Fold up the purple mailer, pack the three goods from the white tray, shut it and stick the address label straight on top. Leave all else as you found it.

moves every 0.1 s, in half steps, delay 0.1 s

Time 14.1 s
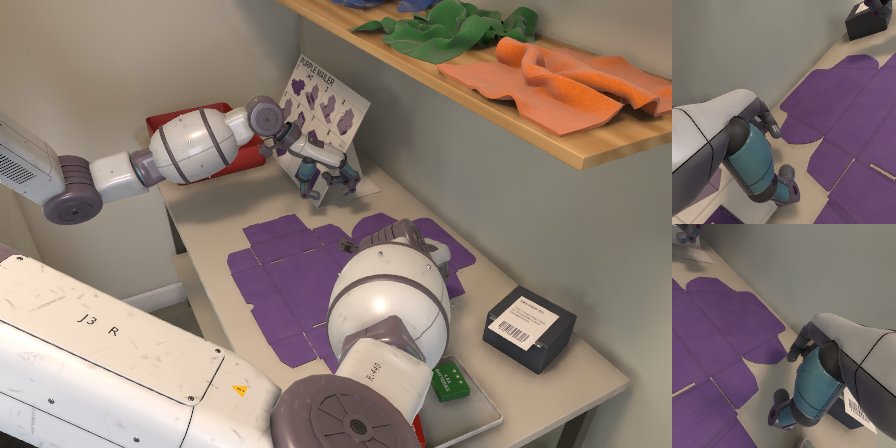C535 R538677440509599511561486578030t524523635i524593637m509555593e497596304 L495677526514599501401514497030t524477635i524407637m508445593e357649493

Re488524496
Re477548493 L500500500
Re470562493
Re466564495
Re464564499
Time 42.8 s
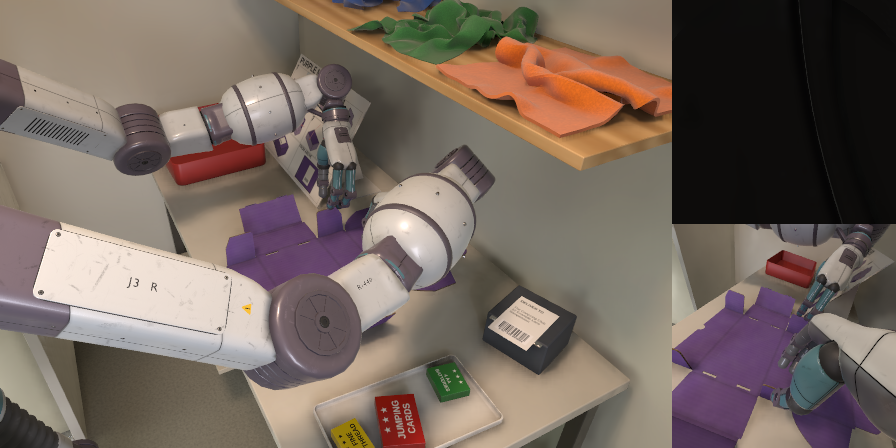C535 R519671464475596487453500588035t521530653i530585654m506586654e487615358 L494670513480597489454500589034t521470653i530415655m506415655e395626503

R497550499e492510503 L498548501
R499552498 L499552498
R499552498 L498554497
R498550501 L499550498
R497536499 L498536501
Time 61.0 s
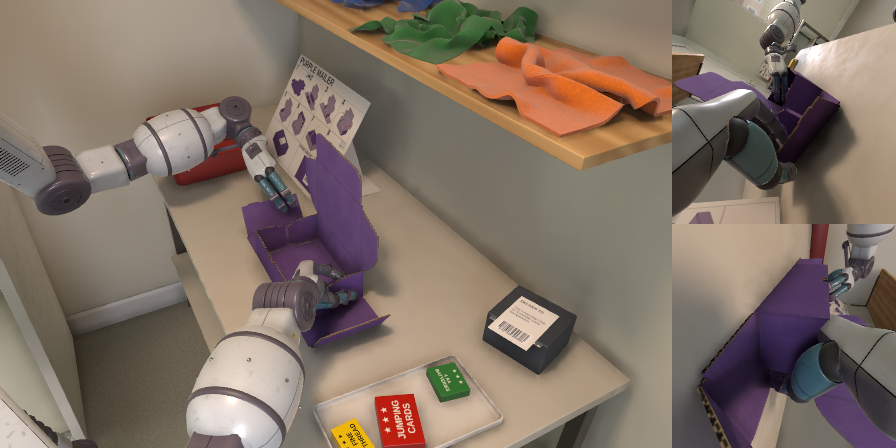C535 R502689456574554540454498589000t522548653i535565654m507565653e448652304 L465684531551585485474532591028t521466653i530418654m506418655e349647498

Lt500497500i500504500m500505500
Lt500497500i500505500m500505500
Lt500497500i500505500m500505500
Lt500496500i500505500m500505500
Lt500496500i500505500m500505500
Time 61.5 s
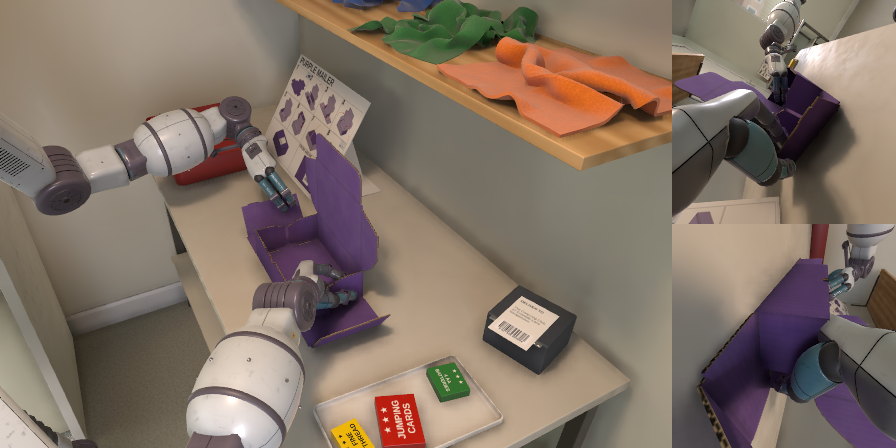C535 R502689456574554540454498589000t522548653i535565654m507565653e448652304 L465684531551585485474532591015t522461653i530426655m506426655e349647498

Lt500496500i500505500m500505500
Lt500496500i500505500m500505500
Lt500496500i500505500m500504500
Lt499500500i500501500m500501500
Lt501489496i500508496m500503498
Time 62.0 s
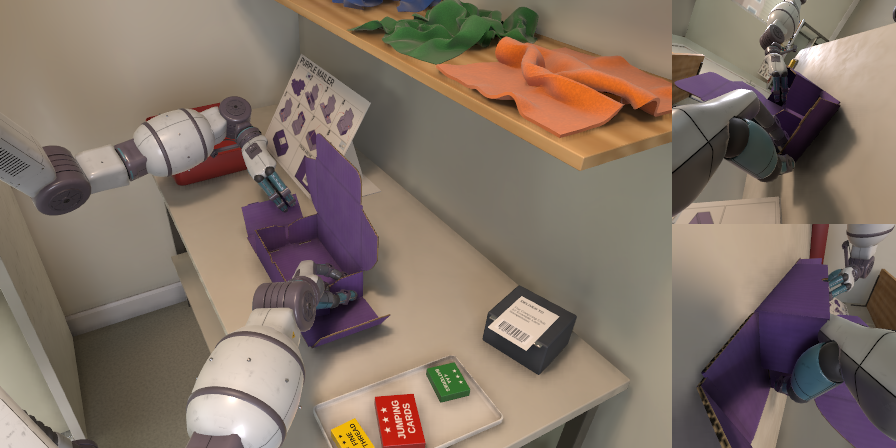C535 R502689456574554540454498589000t522548653i535565654m507565653e448652304 L465684531551585485474532591003t522456653i530432655m506434655e349647498

Lt502478491i499515493m501506496
Lt503472488i499519491m501508495
L503496498503498501500i499520491
L507474486513494506500t503475490i500521491
L514448470524488511500m500507497
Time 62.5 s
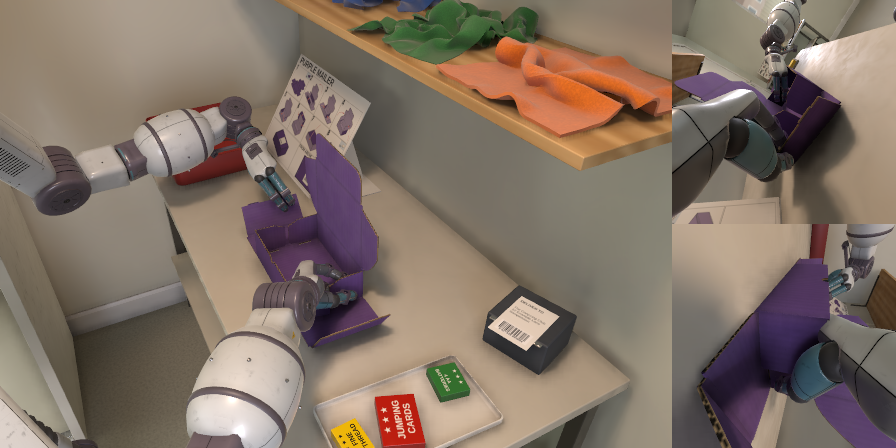C535 R502689456574554540454498589000t522548653i535565654m507565653e448652304 L465684531551585485473532591000t522452652i529432654m506437653e348647498

L522434453530484514500
L526438441531484516500t501475490i495519491e484504494
L534444431534484516500e501504494
L539454423532482517500e516504495
L543470415532482517500i500516493m501510495e528506492
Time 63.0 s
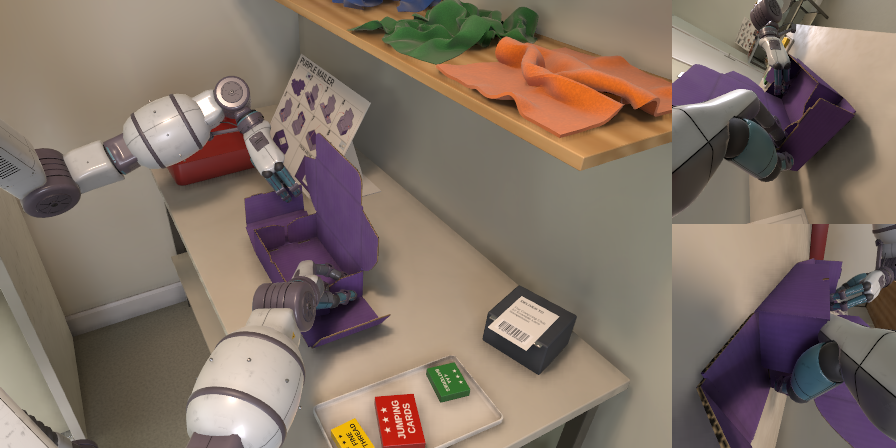C535 R502689456574554540454498589000t522547653i535565654m507565653e448651303 L470670520541590513460505591000t522453652i529435653m506435654e344648497

L545482414531484516500e541508486
L546496412529486512500i501514494m501512494e549512476
L544508420524486511500
L529510448m501514492
L514508481504496502500
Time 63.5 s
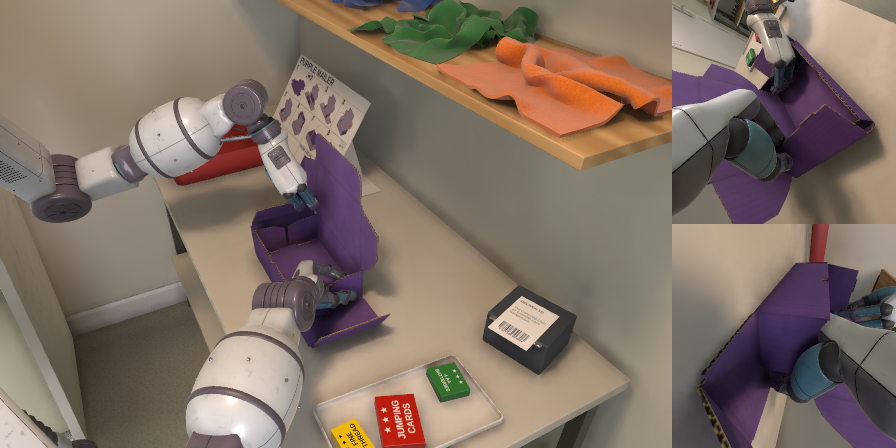C535 R502689456574554540454498589000t522548653i535565654m507565653e448652304 L479665500526587542449475582000t520453652i528437653m506431655e353650493

hold
Lt506475489i501513494m501516491
hold
Lt505476491m500515493
L502504506t502488497i501506498m500508497
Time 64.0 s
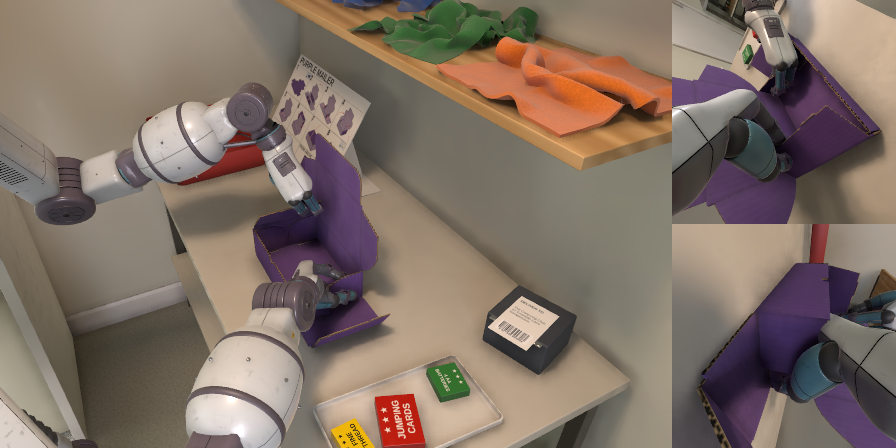C535 R502689457574554540454498589000t522548653i535565654m507565653e448652304 L481665498524586545448472581000t520453652i528437653m507431655e355650493

L501498513t499500500i499500500m501500500
L494494528488504496500i499499500m501499500
L486494542475512490500t500500499i499499500
L478494554466518484500i500499500m500499500
L473494558463520483500t500501500i500499500m500498500e464496511
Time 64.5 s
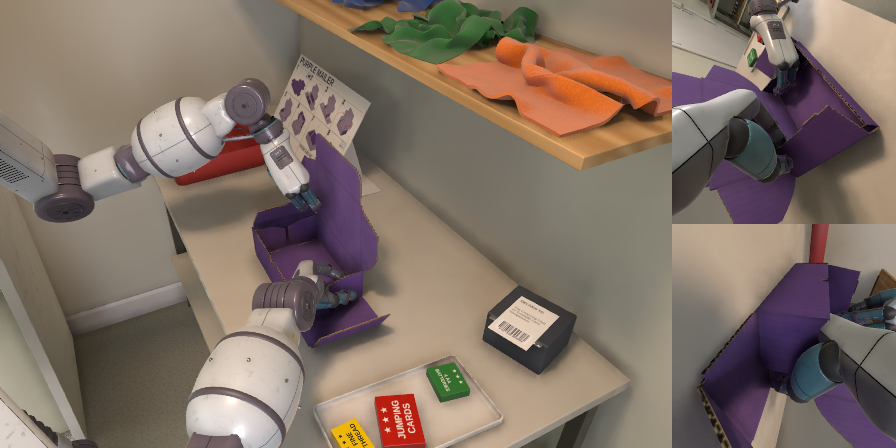C535 R502689456574554540454498589000t522548653i535565654m507565653e447652304 L479664501528588538450480584003t520455652i528435654m506430655e353649495

L471494559460520483500t500505500i500494499m500494499e474498507
L471494559459520481500t501510501i501486500m500491499e484496508
L470498562459520481500t502512501i501484501m500489500e492492510
L470498562460520483500t501512501i502486501m500489500e505492511
L472498568466518484500t501511500i501489501m500490500e515486516
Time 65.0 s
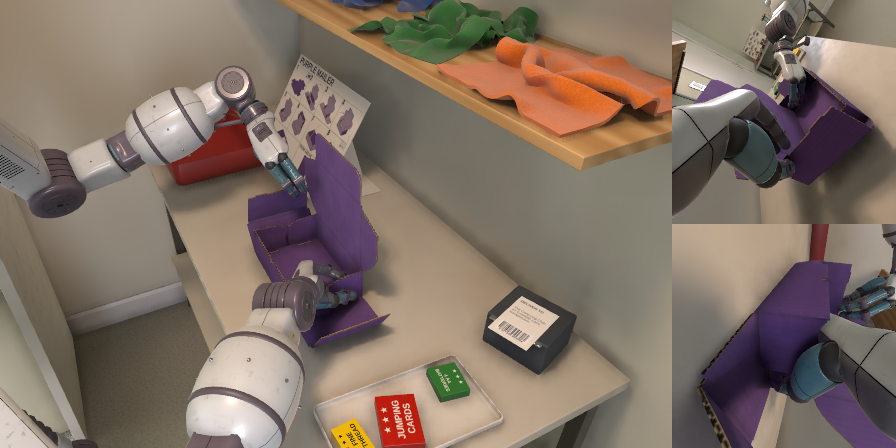C535 R502689456574554540454498589000t522548653i535565654m507565653e448652304 L473662514546589501465517592023t521465653i528422654m506420655e347648497

L474500574474514488500t500511500i501489500m500490499
L475502580480510491500t500510500i500490500m500490500
L474512578484508494500t500506500i500493500
L476524570485508495500t500502500
L479530563487508494500
